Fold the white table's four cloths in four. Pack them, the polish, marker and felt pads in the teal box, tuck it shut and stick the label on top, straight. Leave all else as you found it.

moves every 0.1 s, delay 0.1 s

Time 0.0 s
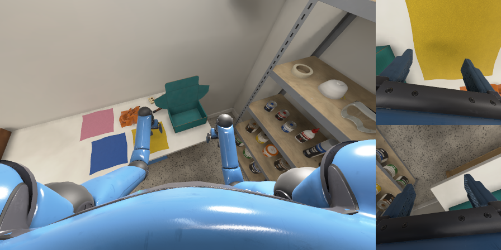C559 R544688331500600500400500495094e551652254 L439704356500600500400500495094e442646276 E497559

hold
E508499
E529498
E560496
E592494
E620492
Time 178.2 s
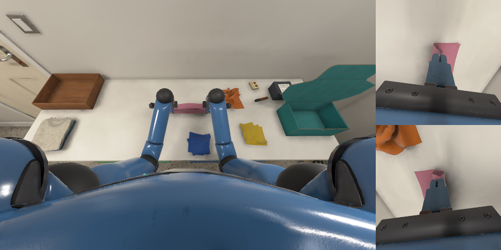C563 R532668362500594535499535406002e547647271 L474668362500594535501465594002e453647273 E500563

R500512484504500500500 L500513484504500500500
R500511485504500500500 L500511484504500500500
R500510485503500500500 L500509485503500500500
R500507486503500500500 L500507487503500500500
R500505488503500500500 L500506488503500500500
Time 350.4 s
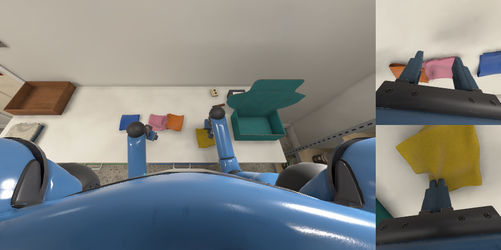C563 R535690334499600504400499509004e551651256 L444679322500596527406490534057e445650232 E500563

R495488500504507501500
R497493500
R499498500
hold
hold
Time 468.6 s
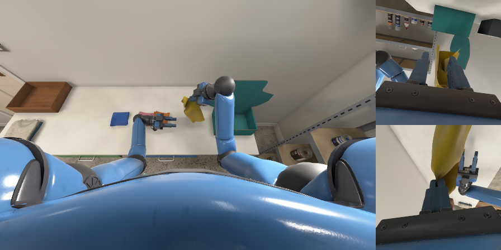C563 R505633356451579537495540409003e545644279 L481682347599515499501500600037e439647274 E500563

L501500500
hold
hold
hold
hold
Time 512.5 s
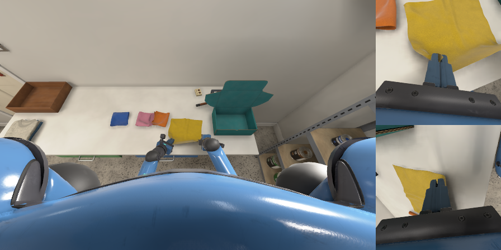C563 R525705323491589545500545411002e562648224 L473705324534568565589500454005e437643210 E500563

R503513487 L497512486498502502500
R504511488 L497510488
R504510489 L497509489499502502500
R504508491 L498507491499503502500
R504506493 L498505493
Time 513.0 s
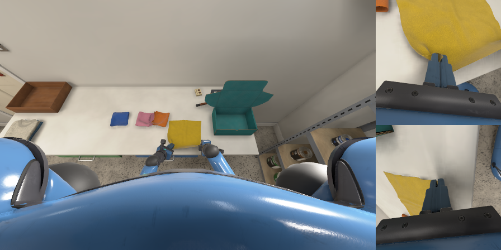C563 R525711317491589544499545411002e565647220 L473712317534570563588499453005e436642208 E500563

L497503495
hold
hold
R504501498499500499510 L497500498500501501510
R504501498499501499509 L497500498500501501505
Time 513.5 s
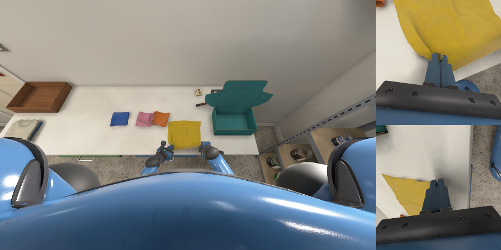C563 R525713315491589544499545410002e566646219 L473713316535570562587499452005e436642207 E500563

hold
hold
R501501499
L500500500
R499501500500500500511 L500500500500500500511
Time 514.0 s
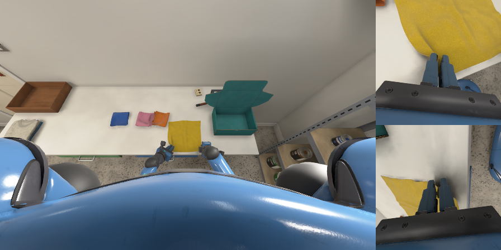C563 R526713315492590544499544410011e566646219 L472713315535570562587500451010e437642207 E500563

R500500500 L500500499
R500500499500500500513 L499500499500500500512
R500500496499500500500 L497501497499501501500
R500499493497500500503 L494501495498503501500
R501498491497500501500 L490500492498503501500
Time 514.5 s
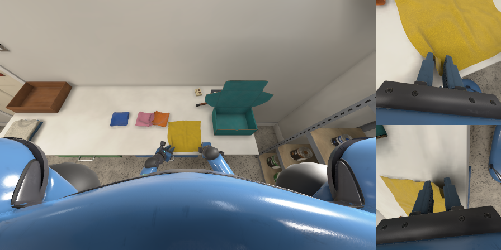C563 R525713314492590543499543410024e566646219 L471713315535571561587500450022e437641206 E500563

R501498490497500500500 L488500491498503501500
R501497491497500500500 L487501492498503501500
R501495493496500500504 L487500495498504502505
R500490496495500500500 L488493497496506503500
R500484499494500499503 L489486498494508505508
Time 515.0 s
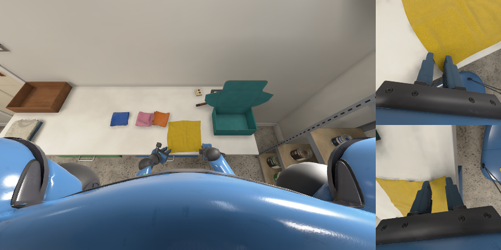C563 R526712310492592538499538407029e567646217 L465714311537574556583500445022e447641204 E500563

R500481500493500499500 L491482499492509506500
R500482500493500499500 L493481500492509506510
R499486503494500499500 L496484502493511507500
R498491507494500499503 L500488506494514508500
R497494513494500499500 L502491513494516508500
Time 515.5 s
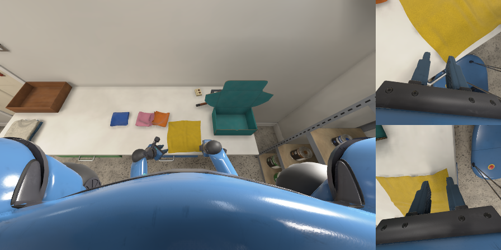C563 R526703310493596526499526404032e564647222 L461705310536584539572501431032e450643209 E500563

R496495517494501498500 L502492518494516508504
R496496521494501498500 L503493521494516508500
R496496523494500499503 L503495522493515508500
R496497521494500499500 L503496521494515508500
R497499519495500499500 L503497519494516509503
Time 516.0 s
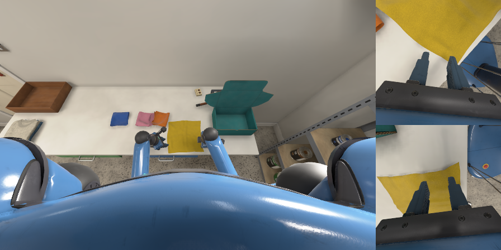C563 R524700320496599514499514401038e555651240 L462700321530594517545501411036e445650233 E500563

R497500517496500499500 L503500517496515509500
R497502515496500499500 L502502515498513509500
R497505514497500499500 L502504513498512509500
R497507513497500499503 L503506514498512509500
R497509513497500499500 L503508514499512509500
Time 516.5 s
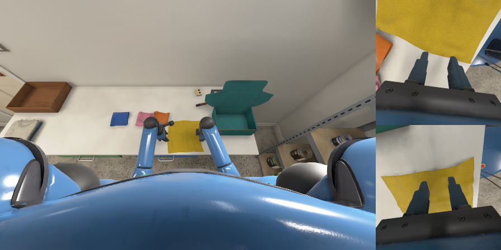C563 R522701328498600507499507400038e551651250 L463701329517598505522501403039e445651247 E500563

R497511513497500499504 L503510513499512509503
R497513512497500499500 L503512512499512508500
R498513511497500499500 L503513510499511508500
R499508506 L501508506499507505500
R499502502 L500502502
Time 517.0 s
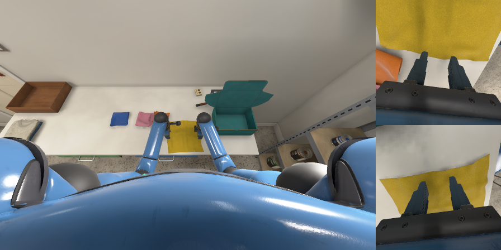C563 R521708335500600500499500400042e548650260 L465707336501600500500500400042e447650257 E500563

hold
hold
hold
hold
hold
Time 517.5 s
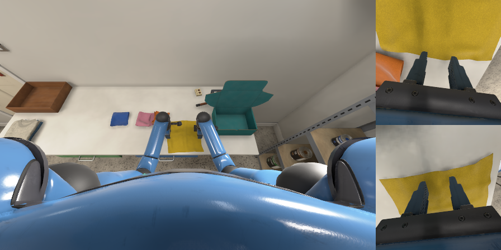C563 R521708336500600500499500400042e547650261 L465708337500600500497500400042e448650259 E500563

hold
R500508502 L500509500
R499517505 L501517499
R499517505 L501517499
R499514504 L500514499
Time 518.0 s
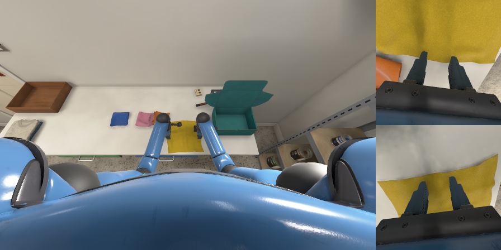C563 R520712337500600500499500400042e547650262 L465712337500600500498500400042e448650259 E500563

R500511502 L500511500
R500507500 L500508500
R500505499 L500505500
R500504500 L500503499
hold
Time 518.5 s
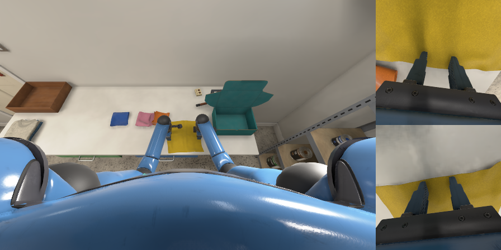C563 R520717338500600500499500400042e546649263 L465717336500600500498500400042e448650259 E500563

hold
hold
R500503500500500500495 L500503500500500500495
hold
hold
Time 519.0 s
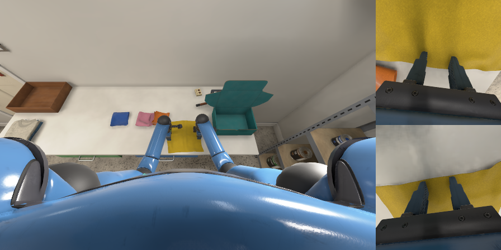C563 R520717339500600500499500400042e546649264 L465717337500600500498500400042e448650259 E500563

hold
R500503500
hold
R500503500500500500496 L500503500500500500496
hold
hold
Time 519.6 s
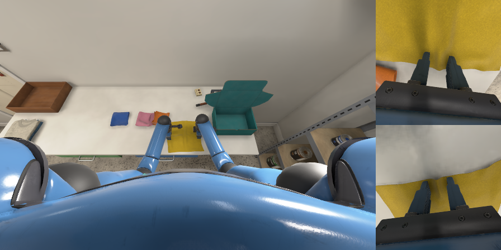C563 R520717339500600500499500400034e546649264 L465717337500600500498500400034e448650259 E500563

hold
R500503500500500500495 L500503500500500500495
hold
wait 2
R500503500500500500496 L500502500500500500496
hold
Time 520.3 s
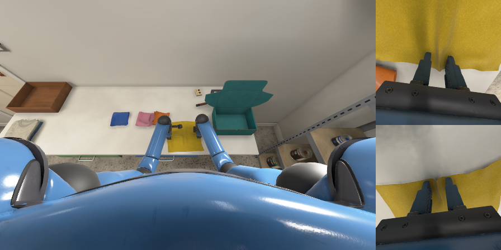C563 R520717339500600500499500400025e546649264 L466717337500600500497500400025e448650259 E500563

hold
hold
R500503500500500501495 L500503501500500500495
hold
hold
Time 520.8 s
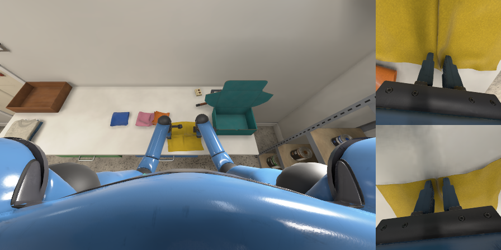C563 R520717339500600500499500400020e546649264 L466717337500600500497500400021e448650259 E500563

hold
R500503500499500500496 L499502500500500500496
hold
hold
hold
R501503500500500500496 L500503500500500500495
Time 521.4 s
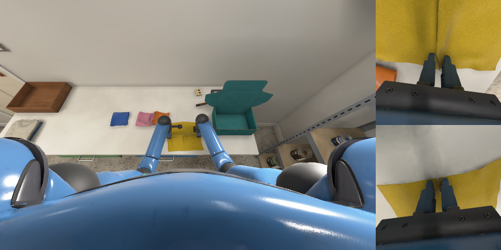C563 R520717338500600500499500400016e546649264 L465717337500600500497500400017e448650259 E500563

hold
hold
hold
R500503500500500500496 L500503500500500500497
hold
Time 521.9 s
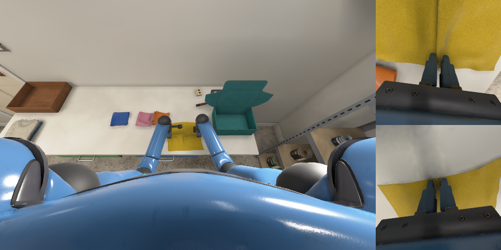C563 R520717339500600500499500400008e546649264 L466717337500600500497500400009e448650259 E500563

hold
hold
R500503500500500500497 L500503501499500500497
hold
R500503500499500500505 L499502500500500500505
hold
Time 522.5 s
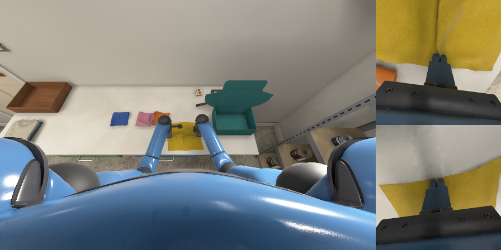C563 R520717339500600501499501400003e546649264 L466717337499600500497500400002e448650260 E500563

R500503499500500500495 L499503500500500500495
hold
hold
hold
hold
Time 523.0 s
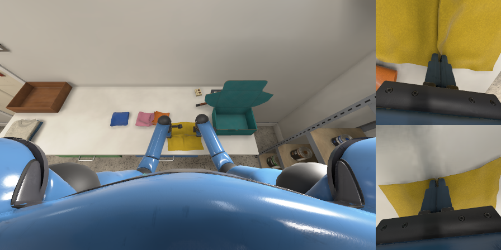C563 R520717339500600501499501400002e546649263 L465717337500600500497500400002e448650259 E500563

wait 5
R500500500 L500499500
R500496500 L500496500
R500491500 L500491500
R500488500 L500488500
R501486499 L500486500
